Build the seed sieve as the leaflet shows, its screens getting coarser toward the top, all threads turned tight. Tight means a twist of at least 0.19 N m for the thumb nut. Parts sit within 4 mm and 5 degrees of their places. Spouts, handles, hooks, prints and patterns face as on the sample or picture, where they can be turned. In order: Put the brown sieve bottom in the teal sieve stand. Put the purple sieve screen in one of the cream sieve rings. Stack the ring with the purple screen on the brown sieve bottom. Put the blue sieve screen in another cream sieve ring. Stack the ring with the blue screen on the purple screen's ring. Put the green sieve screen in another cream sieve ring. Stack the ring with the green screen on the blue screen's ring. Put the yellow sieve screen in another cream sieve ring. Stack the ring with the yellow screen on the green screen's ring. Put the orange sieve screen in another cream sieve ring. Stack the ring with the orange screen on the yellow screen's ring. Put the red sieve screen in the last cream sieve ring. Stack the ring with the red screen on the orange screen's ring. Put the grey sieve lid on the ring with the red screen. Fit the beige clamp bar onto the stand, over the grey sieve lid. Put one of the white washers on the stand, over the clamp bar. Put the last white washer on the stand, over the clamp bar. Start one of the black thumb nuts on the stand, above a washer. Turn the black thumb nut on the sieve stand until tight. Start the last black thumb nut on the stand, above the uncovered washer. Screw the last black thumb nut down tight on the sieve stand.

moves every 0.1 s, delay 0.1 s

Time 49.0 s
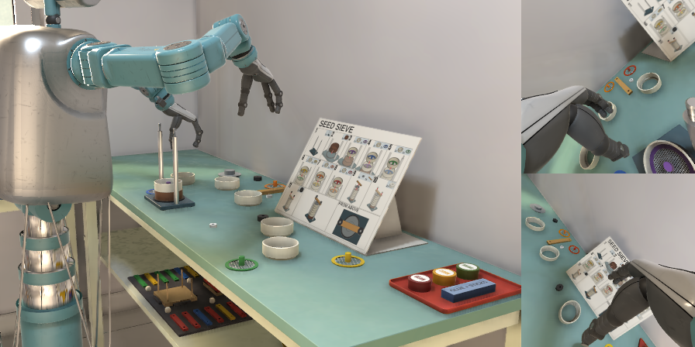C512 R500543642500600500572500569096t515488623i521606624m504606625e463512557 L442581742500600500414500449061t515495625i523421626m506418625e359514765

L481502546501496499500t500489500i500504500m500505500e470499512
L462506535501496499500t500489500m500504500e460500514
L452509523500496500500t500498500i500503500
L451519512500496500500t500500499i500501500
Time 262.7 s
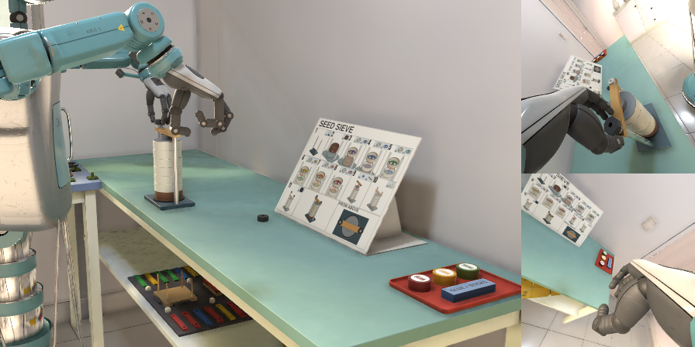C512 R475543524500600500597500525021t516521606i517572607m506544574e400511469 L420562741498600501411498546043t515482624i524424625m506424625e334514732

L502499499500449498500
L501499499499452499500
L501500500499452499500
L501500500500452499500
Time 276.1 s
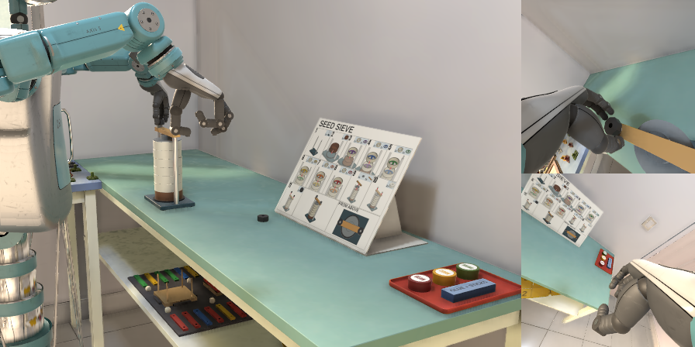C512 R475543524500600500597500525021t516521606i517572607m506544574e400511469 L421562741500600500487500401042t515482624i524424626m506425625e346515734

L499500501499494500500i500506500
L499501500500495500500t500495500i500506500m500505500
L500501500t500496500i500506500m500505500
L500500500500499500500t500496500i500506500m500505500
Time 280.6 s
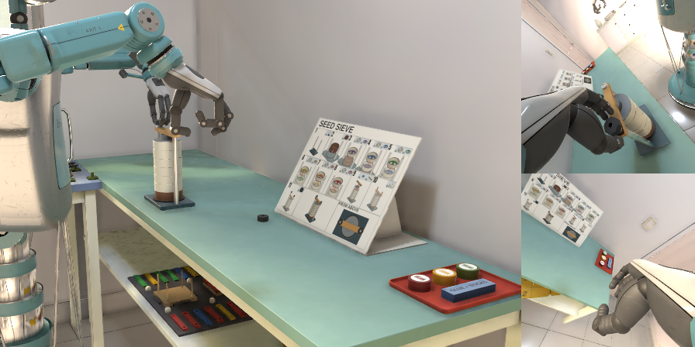C512 R475543524500600501597500525021t516521606i517572607m506544574e399510469 L420562741499600501430499571043t515482624i524424625m506424625e343514734

L501499499500445499500
L501499499499450498500
L501500500499453499500
L501500500500454500500
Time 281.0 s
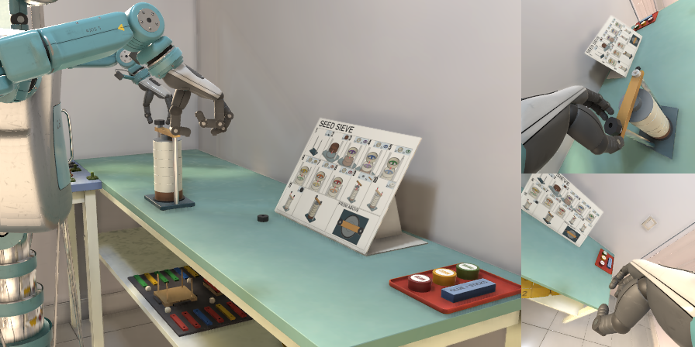C512 R475543524500600500597500524021t516521606i517572607m506544574e399510469 L420562741499600500400499494043t515482624i524424625m506424625e326513730

L501500500500454500500
L501499500500452499500
L501499501500448499500
L501500501500445499500
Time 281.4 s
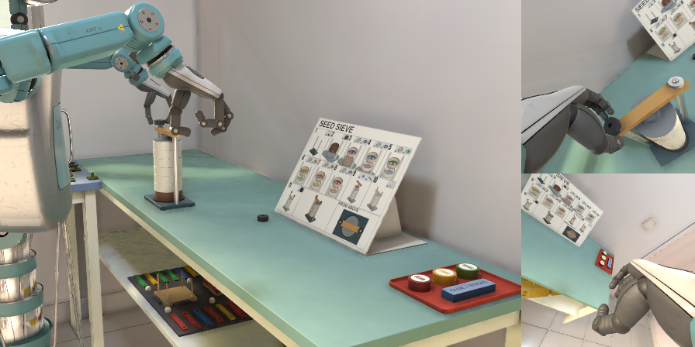C512 R475543524500600500597500524021t516521606i517572607m506544574e399510469 L420562740499600499427499432043t515482624i524424625m506424625e329513731

L501500501500443500500
L501500501501455500500
L501499501501476500500
hold
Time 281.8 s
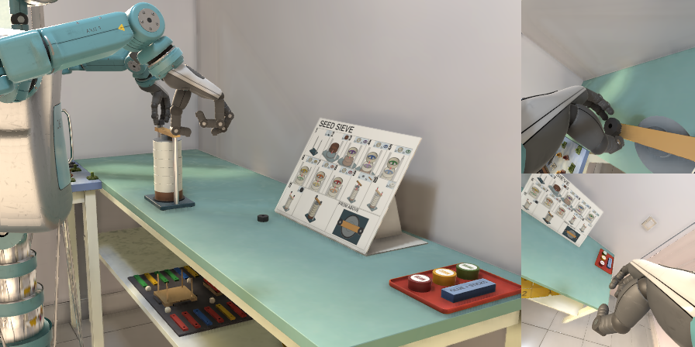C512 R475543524500600500597500524021t516521606i517572607m506544574e399510469 L421562741501600500479500402043t515482624i524424625m506424625e344515734

L499500500
hold
Lt501497500i500502500m501503499
L499500500t501495500i500505500m501505499
L497499501500501501500m500505500
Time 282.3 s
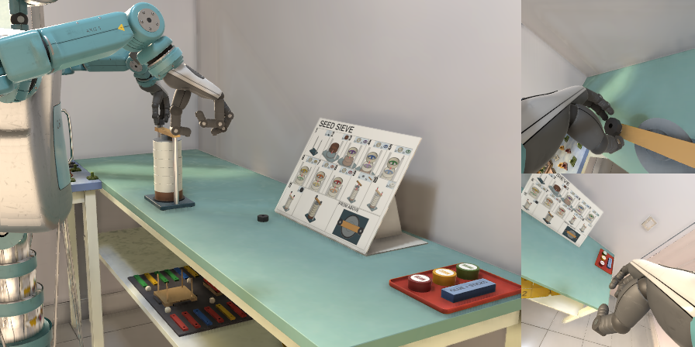C512 R475543524500600500597500525021t516521606i517572607m506544574e399510469 L421562741500600500480500402039t515480624i524426625m507426625e344515734

Lt500496500i500504500m500504500
L499501500t500497500i500504500m500504500
Lt500497500i500504500m500505500
Lt500497500i500504500
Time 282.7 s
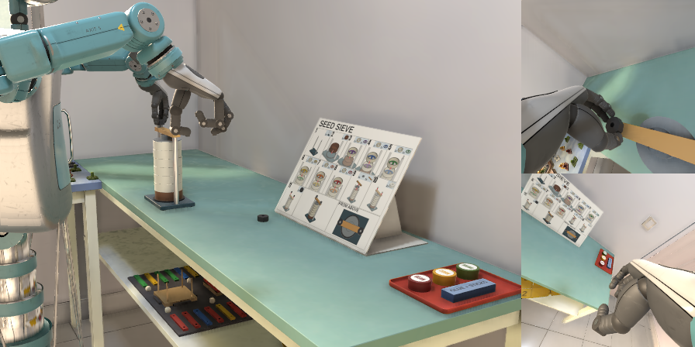C512 R475543524500600500597500524021t516521606i517572607m506544574e399510469 L420562741500600500479500402031t515477624i524430625m507431625e343515734

Lt500497500i500504500m500504500
Lt499500500i500499500m500499500
Lt500497499i499501499m500502499
Lt500492498i499504499m500504498
L500500500500505500500t501488497i499506499m500506498
L500500500500513500500i499506499
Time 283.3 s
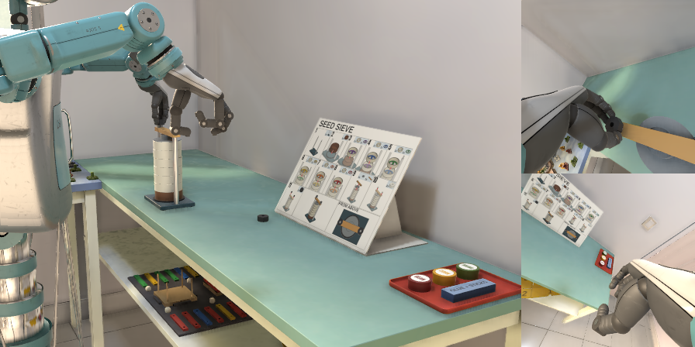C512 R475543524500600500597500524021t516521606i517572607m506544574e399510469 L420562741499600500478500402026t515474624i524432625m506434625e343515734

L500500500499529500500t501489498i499506499
L500500500499544500500m500506499
L500500499500551500500
L499500499500552500500
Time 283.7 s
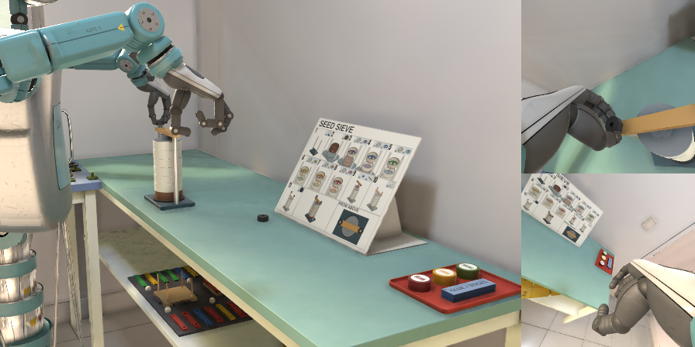C512 R475543524500600501597500525021t516521606i517572607m506544574e399510469 L420562741499600500436499423025t515473624i524433625m507434625e334513732

L499500499500550500500
L499500499499548499500e492502497
L499500499499547499500
L499501499499546500500
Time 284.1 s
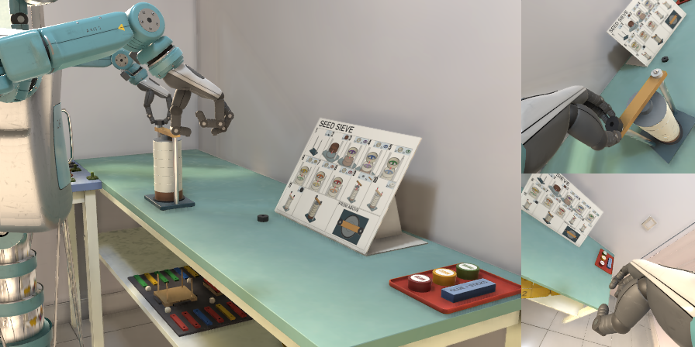C512 R475543524500600500597500524021t516521606i517572607m506544574e399510469 L420562741500600501400500492025t515473624i524432625m507434626e325512730

L499501499500547501500
L499501499500550501500
L499501499499553500500
L498500499499554501500
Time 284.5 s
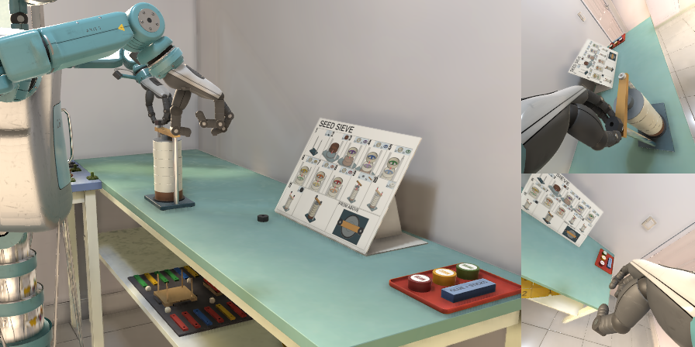C512 R475543524500600500597500524021t516521606i517572607m506544574e399510469 L420562741500600501419500558025t515473624i524432625m507434626e336514733

L498500500500554501500
L499501500500553501500
L499501500500553500500
L498501500501553500500
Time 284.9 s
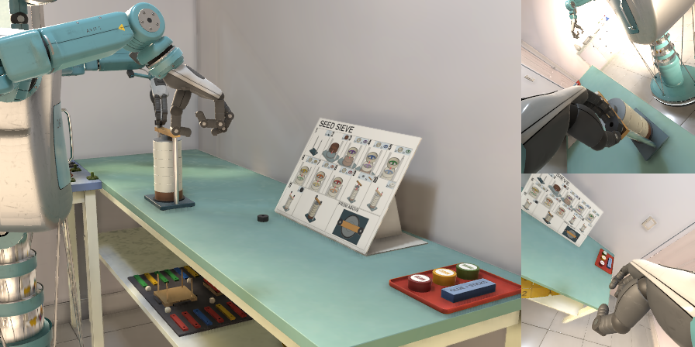C512 R475543524500600500597500524021t516521606i517572607m506544574e399510469 L420562741501600500473500596025t514473624i524433625m507434626e352516735

L498500500501543501500
L498500500501523501500
Lt504489497m499507497
hold
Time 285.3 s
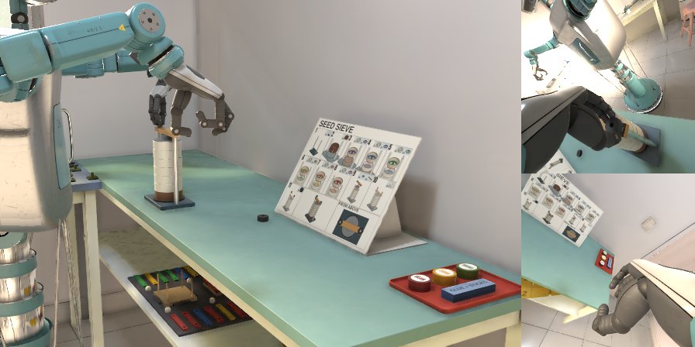C512 R475543524500600500597500525021t516521606i517572607m506544574e399510469 L420562741501600500522500598025t514474624i523433625m506434625e367517733

L498500501
Lt503491498i500504499m500504498
Lt501497500i500502500m500502500
L498501501t500501500i500499500m500499500
Lt500501500i500499500m500499500
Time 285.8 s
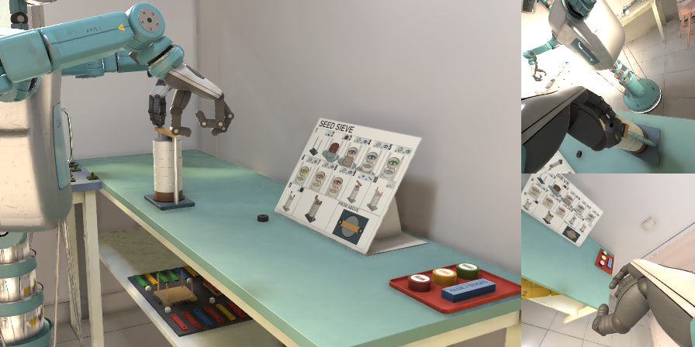C512 R475543524500600500597500525021t516521606i517572607m506544574e399510469 L420562741501600500522500598026t514475624i524433626m506434625e367517733

L498501501500498501500t500502500i500498500m500498500
L499501501500487501500t500502500i500497500m500497500
L499501500501473500500t501505500i500495500m500493500
L500500499501459499500t501507500i500493500m501490500
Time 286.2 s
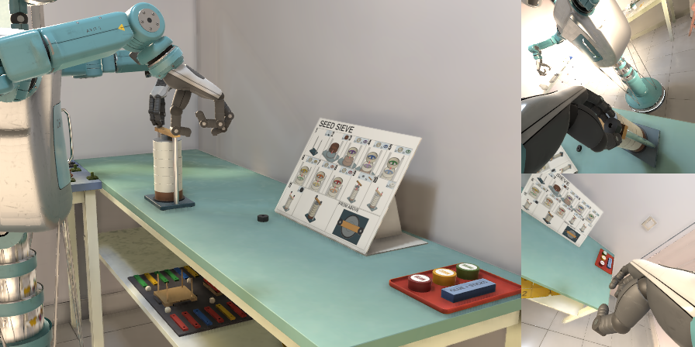C512 R475543524500600500597500525021t516521606i517572607m506544574e399510469 L420563741500600501504499600032t513477624i524430625m506430625e363517734

L500499499500450499500t501505500m501493500
L500499499500446500500
L501499499500445500500t501501500
L501499499500444499500m500501500e450491494
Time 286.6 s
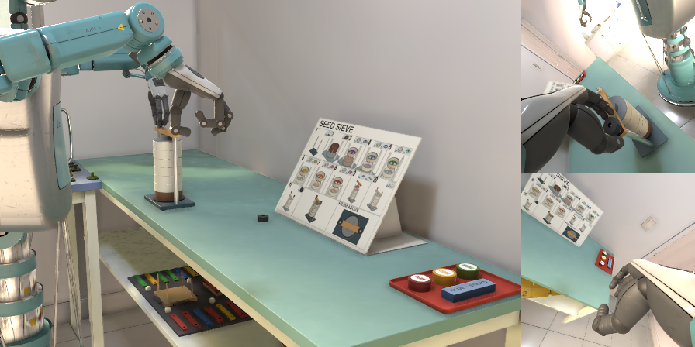C512 R475543524500600501597500525021t516521606i517572607m506544574e399510469 L420563741499600502443498582043t514482624i524424626m507423625e347516735

L501499499500444498500
L501499499499448498500e464495491
L501499499499452498500
L501499500500454499500
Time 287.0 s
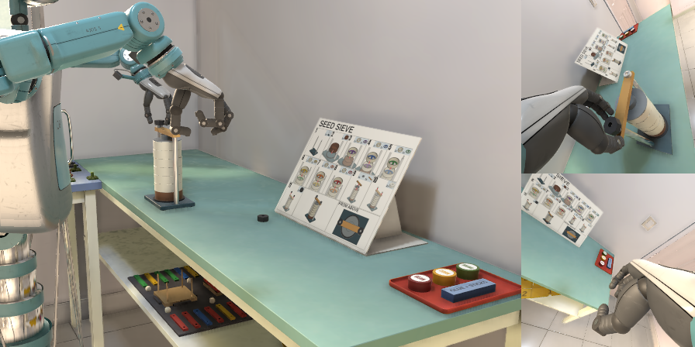C512 R475542524500600501597500524021t516521606i517572607m506544574e399510469 L420562741499600501401499511043t515482624i524424626m507424625e327512730

L501500499500455500500
L502500500500455500500
L501500500500453499500
L501499501500451499500
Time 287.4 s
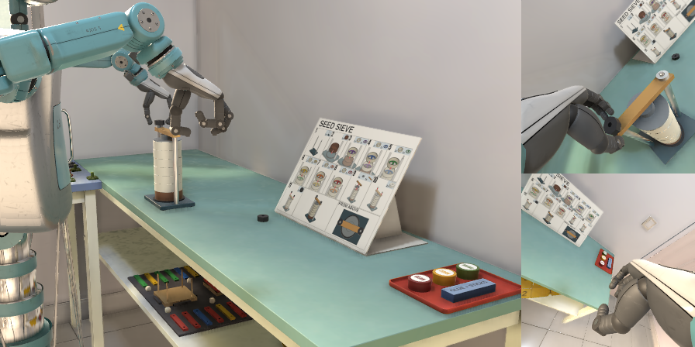C512 R475543524500600500597500524021t516521606i517572607m506544574e399510469 L420563740498600500414499448043t515482624i524424626m507424625e327511730

L501499501500448499500
L501500501500447500500
L501500501501462500500
L500500501501483500500
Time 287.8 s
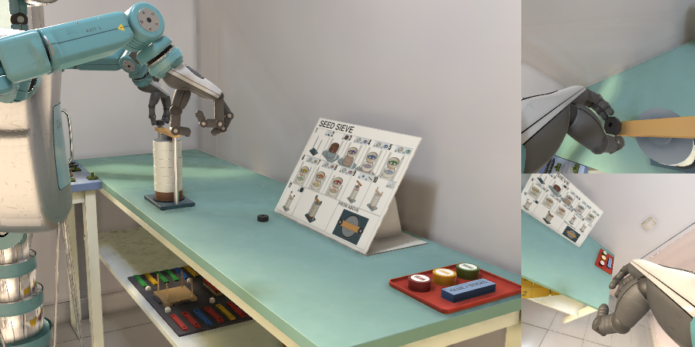C512 R475543524500600500597500524021t516521606i517572607m506544574e399510469 L421562741499600499461499408043t515482624i524424626m507424625e337513733

hold
hold
hold
hold
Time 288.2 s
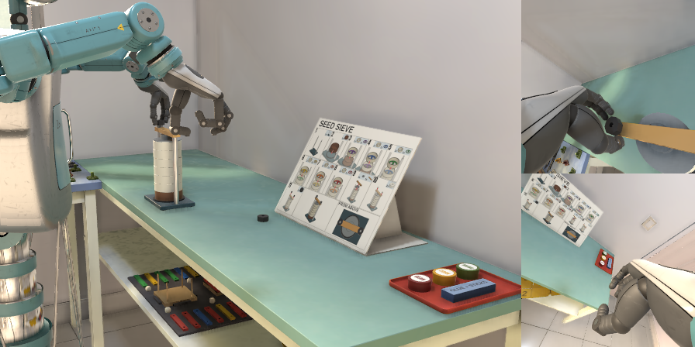C512 R475543524500600500597500525021t516521606i517572607m506544574e399510469 L420562741500600500469500405043t515482624i524424626m507424625e341515734

L500499500499501500500t500499500i500502500m500502500
L500498500499502500500t500495500i500505500m500505500
L500499501500503500500i500505500m500505500
L500500500500504500500i500505500m500505500
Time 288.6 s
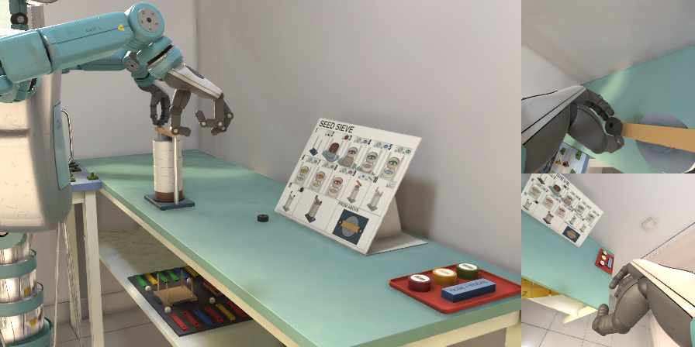C512 R475543524500600500597500525021t516521606i517572607m506544574e399510469 L421562741500600500466499406036t515479624i524428626m507428625e340514734

L500501500t500496500i500505500m500505500
Li500505500m500505500
Lt500496500i500505500m500505500
Lt500496500i500506500m500500499
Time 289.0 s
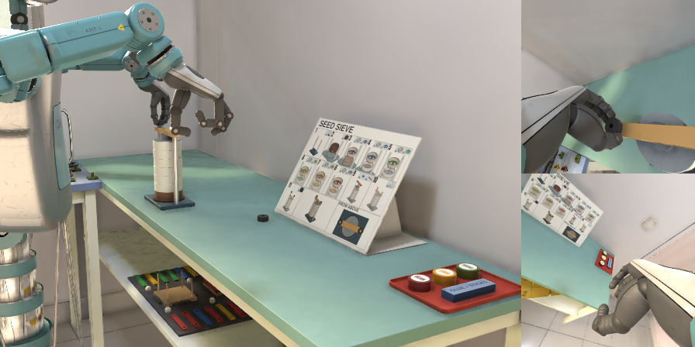C512 R475543524500600500597500524021t516521606i517572607m506544574e399510469 L421562741500600499464499407028t515476624i524433626m507433626e340514734

Lt499500500i500501500m500501500
L500500499500501500500t501490498i499505498m500506498
L500500499500506500500t502482495i498509497m499511497
L500500500500513500500t502483495i499509497m499510496
L500500500500527500500t501482495i499510497m499510496
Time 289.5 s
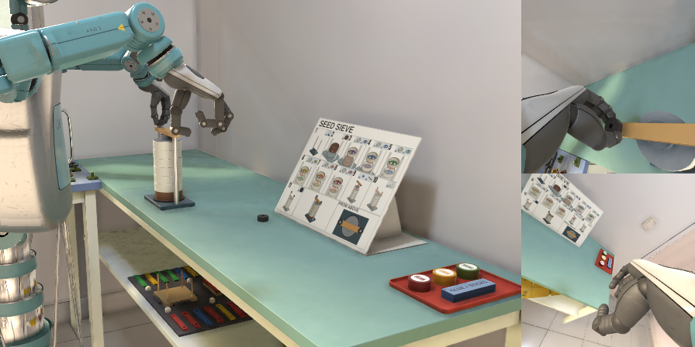C512 R475543524500600500597500525021t516521606i517572607m506544574e399510469 L421562741499600499456499410024t516474624i523435625m506434625e337513733

L499500500500537500500e470494493
L499499500500527499500
L500499500500511499500t500480494i498510497m500511496
Lt500477492i498511496m500512495
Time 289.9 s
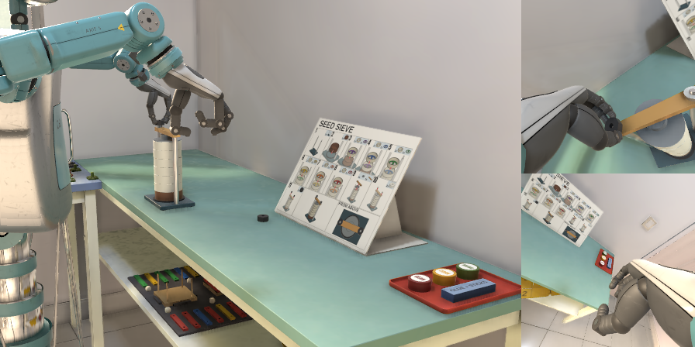C512 R475543524500600500597500524021t516521606i517572607m506544574e399510469 L421562741500600500427500432024t516474624i524436625m506434625e329512731

Lt500478493i498510497m500511496
Lt500483495i499508498m500509497
L500500500500507500500
L500501500500520500500t499483495
L499501500500530500500
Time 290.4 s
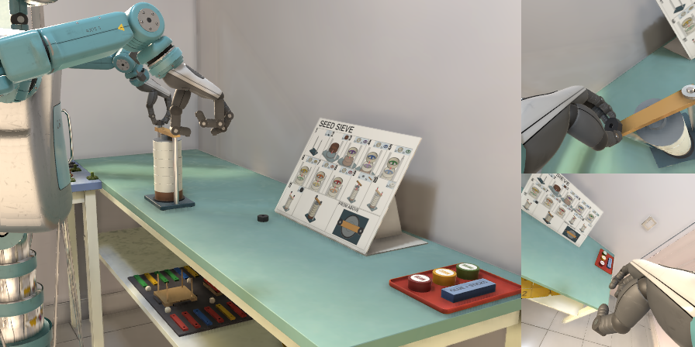C512 R475543524500600500597500525021t516521606i517572607m506544574e399510469 L421562741499600500422499437024t516473624i524435625m506434625e328511731

L499502500500533500500
L499503500500534500500t500480494i498510497m500511496
L499503500500534500500t500477492i498511496m500512495
L500503501500527500500t501475491i498513496m499513494
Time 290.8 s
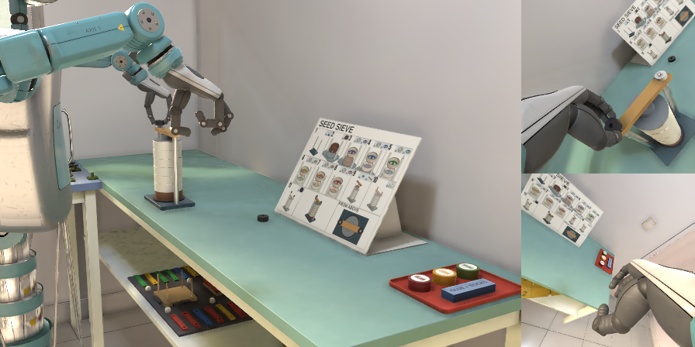C512 R475543524500600501597500525021t516521606i517572607m506544574e399510469 L420562741500600500402500480023t516473624i524435625m506434625e325510730

hold
Lm499513495
Lt500475491
hold
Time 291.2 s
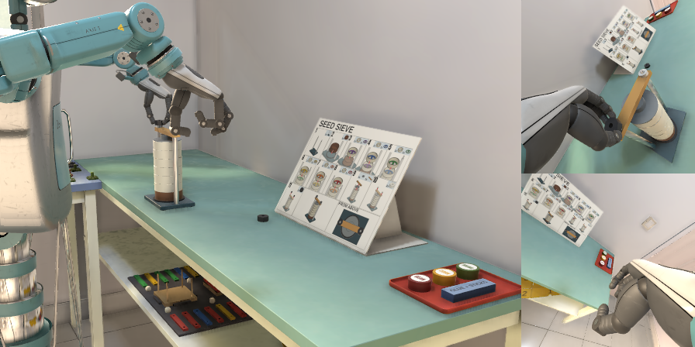C512 R475543524500600501597500525021t516521606i517572607m506544574e399510469 L420562741500600501400500498023t516473624i524436625m506435625e326511730

L500503501499503501500
L500503501500519501500
L499503501500536501500
L499504501500545501500
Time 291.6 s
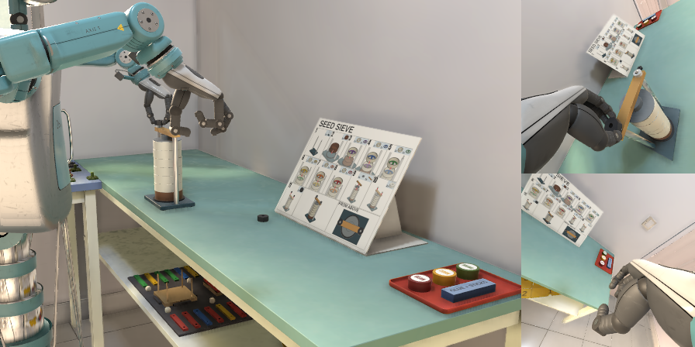C512 R475543524500600501597500524021t516521606i517572607m506544574e399510469 L420562741500600501403500523023t516473624i524436625m506434625e329512731

L500503501500546500500
L500503501500532500500t498475492
hold
L500503500500503501500
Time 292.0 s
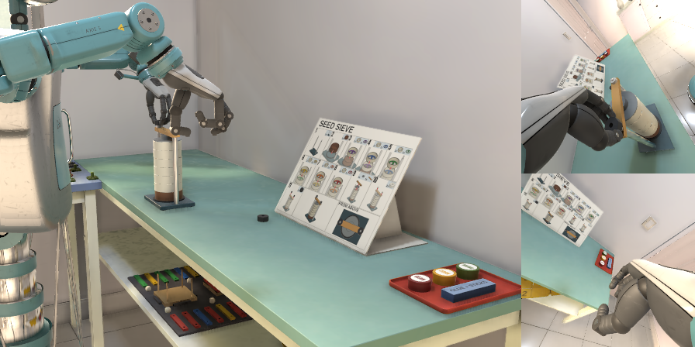C512 R475543524500600501597500525021t516521606i517572607m506544574e399510469 L420562741501600500422500563023t518473624i524436625m506435625e337514733

hold
hold
L500503501500517501500t496475491m500512495
L500504501500534501500
L500504501500543501500
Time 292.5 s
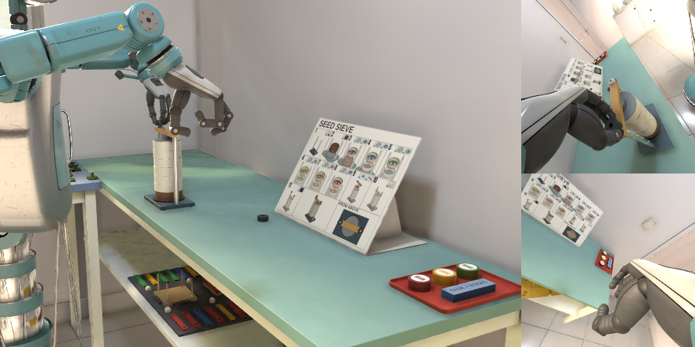C512 R475543524500600501597500524021t516521606i517572607m506544574e399510469 L420562741501600501428500569023t517473624i524436625m506435625e340514734

L500504501500541501500e541504502
L500504500500527501500
L500503500
Lt493476491
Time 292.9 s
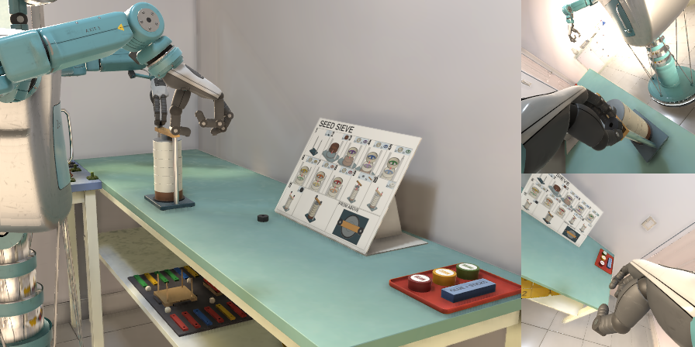C512 R475543524500600500597500525021t516521606i517572607m506544574e399510469 L420562741501600500472500596022t519473624i523435625m506435625e354516735

hold
Lt492476491
L500504501501511501500
L500504501501527501500
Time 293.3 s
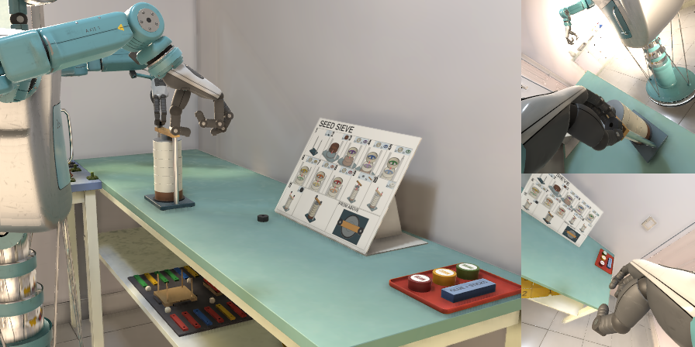C512 R475543524500600501597500525021t516521606i517572607m506544574e399510469 L420562741501600500477500597022t519472624i523435625m505435625e356516735

L500504501500530501500t491476491m501511496
L500504501500518501500
Lt489476491
hold
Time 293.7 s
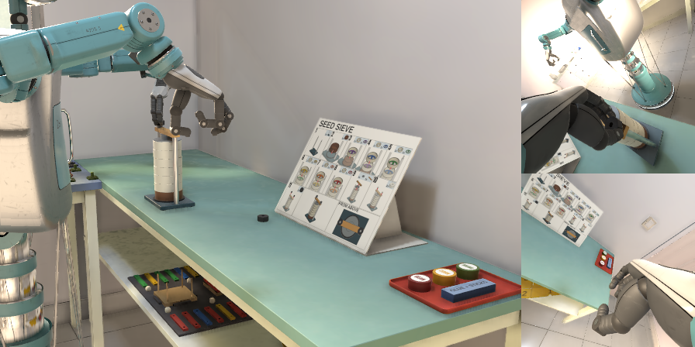C512 R475543524500600501597500525021t516521606i517572607m506544574e399510469 L420562741501600500503500600022t520472624i523435625m506435625e363517734

hold
L500503501501492501500t495483495i499510497m500508497
L500502500500483501500t496494498i500504499m500503499
L499502500500486501500t500501500i500499500m500499500
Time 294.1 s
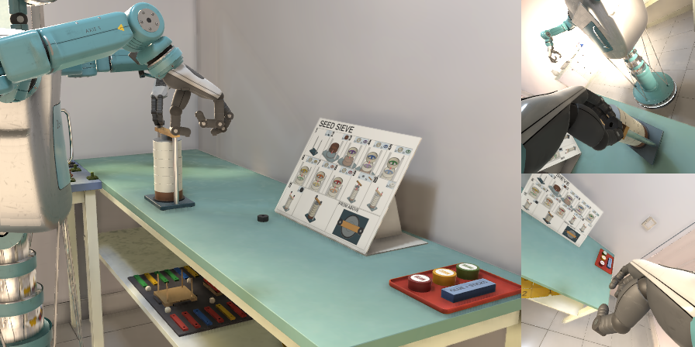C512 R475543524500600501597500525021t516521606i517572607m506544574e399510469 L420562741501600500491500600023t519473624i524435625m506435625e360517734

L500501501
L500500501t501501500i499498500m500499500
L500497500t501502500i499498500m500499500
L499492500t499506500i499494500m500495500
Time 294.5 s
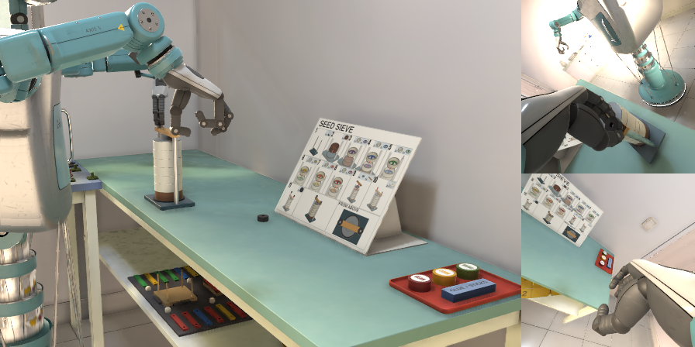C512 R475543524500600500597500524021t516521606i517572607m506544574e399510469 L420562741501600500486500599028t520475624i523432626m506432625e358517734

L500488500t498512501i500487500m500487500
L500485500t497512501i500486500m500486500
L500484500t497508501i501491500m500491500
L500489500t497504500i501497500
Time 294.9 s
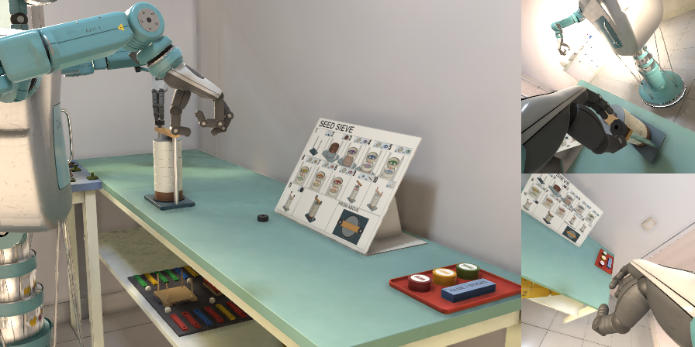C512 R475543524500600500597500524021t516521606i517572607m506544574e399510469 L420557741501600501486500599051t518485625i523419626m506420625e359516734

hold
hold
hold
L509497493500497500500
L519494485500494501500
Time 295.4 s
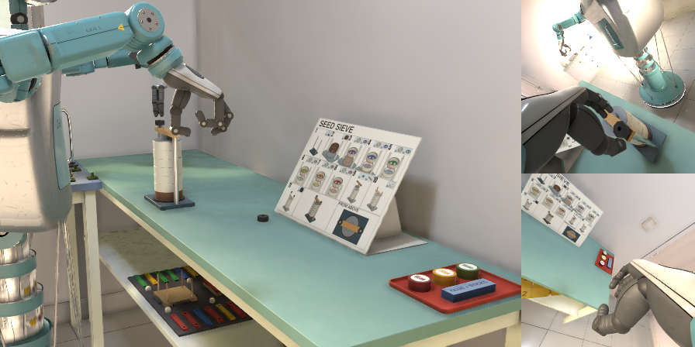C512 R475543524500600500597500524021t516521606i517572607m506544574e399510469 L420555741500600500486500599054t515488624i524418626m506419625e359515734

L531492477499490500500
L539493471499486500500e514496498
L543495468500483500500
L545497468500481500500
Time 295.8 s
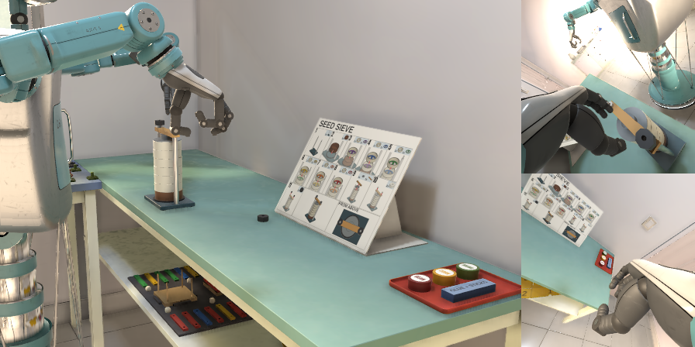C512 R475543524500600500597500524021t516521606i517572607m506544574e399510469 L432552732500600500472500596054t515488624i524418626m506419625e364515734

L544500469500481499500
L543502471500481499500
L541504473500480499500
L540506474500480500500
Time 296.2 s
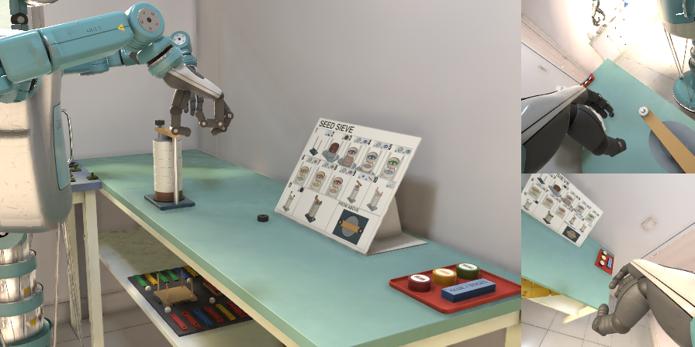C512 R475543524500600500597500525021t516521606i517572607m506544574e400510469 L450552719499600500448500585054t515488624i524418626m506419625e372514732

L539509476500480500500
L539511477500480499500
L537512478500480499500e520499492
L536514478500480499500
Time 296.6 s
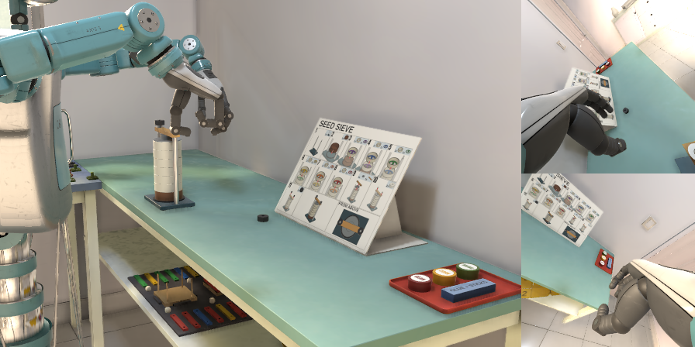C512 R475543524500600500597500524021t516521606i517572607m506544574e400510469 L469556708499600500423499564054t515488624i524418626m506419625e383515728

L535515478500480499500
L534518477500480499500
L533520477500480500500
L531522477500481500500
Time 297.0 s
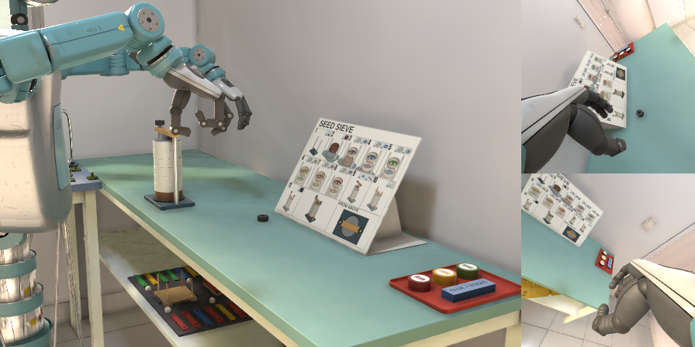C512 R475543524500600500597500524021t516521606i517572607m506544574e400510469 L483562698500600499408500540054t515488624i524418626m506419625e393516723

L529524476501481500500
L527528476501480500500
L525532476501480499500e525507477
L522537477500480499500e525510475
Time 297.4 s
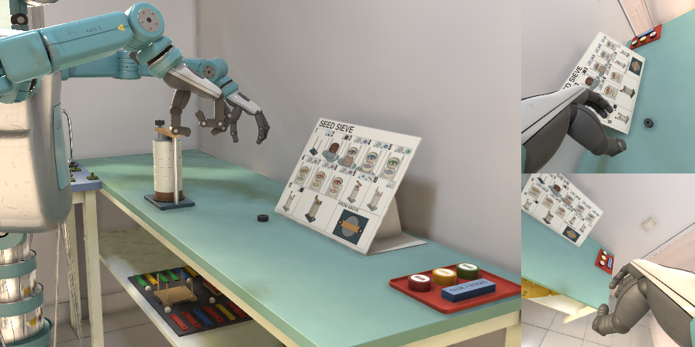C512 R475543524500600500597500524021t516521606i517572607m506544574e400510469 L494571689499600500401499516054t515488624i524418626m506419625e402517716

L517543480500480500500
L513548483500480500500
L510552488501481499500
L507553491501482499500
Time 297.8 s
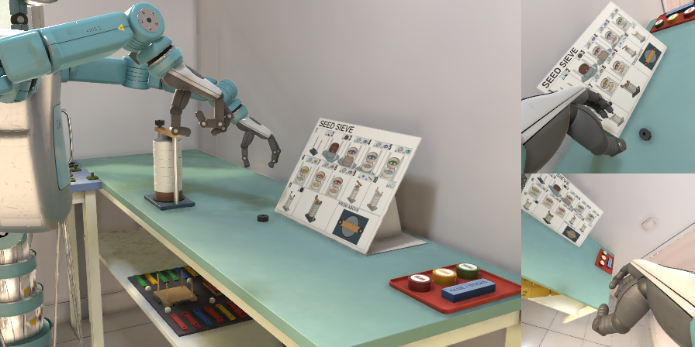C512 R475543524500600500597500524021t516521606i517572607m506544574e400510469 L501588680499600499401499488054t515488624i524418626m506419625e411524705

L504548494500485500500
L502541497500488500500
L500531500500491500500e505515483
L500522500500494500500
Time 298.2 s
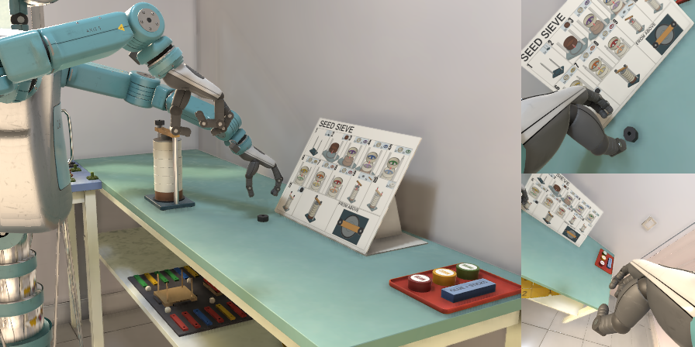C512 R475543524500600500597500524021t516521606i517572607m506544574e400510469 L504608677500600499406499466054t515488624i524418626m506419625e416535694

L500511501
hold
hold
hold
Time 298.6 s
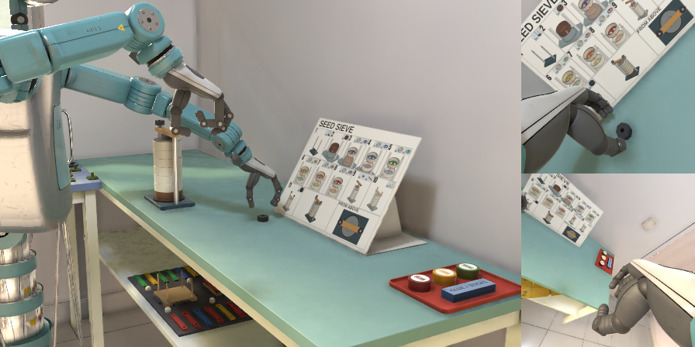C512 R475543524500600500597500525021t516521606i517572607m506544574e399510469 L504614678500600499408499461054t515488624i524418626m506419625e417538691

L500509500501500499500t500496500i500503500m500503500
L500517500t500491500i500508500m500508500
L500520499t500487500i500512500m500512500
L501517500t500488500i500513500m500512500
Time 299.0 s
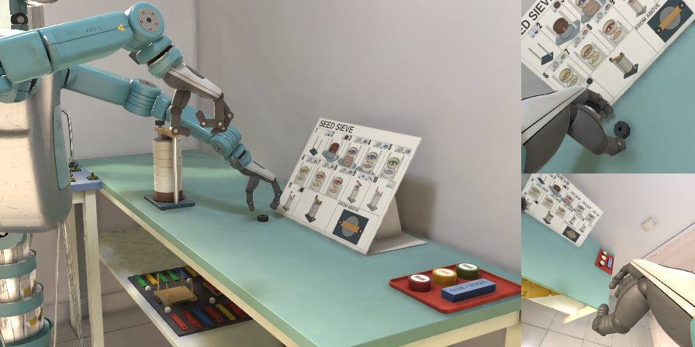C512 R475543524500600500597500524021t516521606i517572607m506544574e399510469 L504618678500600500408500461045t515483625i524423626m506423625e417541688

L500514500t500499500i500502500m500501500
L500509500t500495499i499504499m500503499
L500505500t500498500i500503500m500504500
Lt500496500m500505500
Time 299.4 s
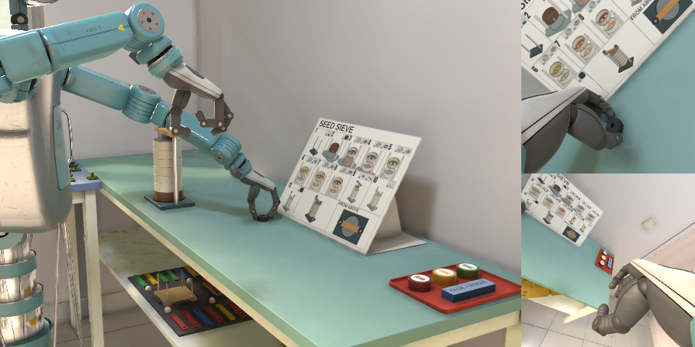C512 R475543524500600500597500524021t516521606i517572607m506544574e399510469 L504623678500600500408500461030t515475624i524431625m506430625e417544685

Lt500499500i500501500m500499500
Lt500494498i499502499m500500499
Lt501489497i499504498m500502498
Lt501488497i499505498m500505498
